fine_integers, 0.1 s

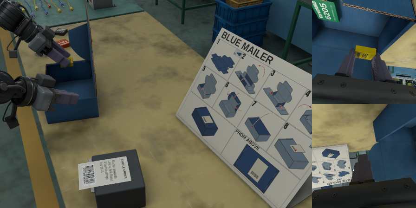R 684 -126 996, 57 60 -56, -72 69 0, 0. L 593 123 974, 62 18 -76, -27 96 0, 39. Base. Camera 928 -792 1489, -3 80 -60, 100 4 0
68392,-12621,99639,-8638,20212,4624,0,59281,12293,97388,-3333,24215,1280,3912,0,0,0

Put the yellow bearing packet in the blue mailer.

68369,-12621,99623,-8642,20213,4631,0,61700,10391,94566,-3320,24208,1238,3335,-3,0,1
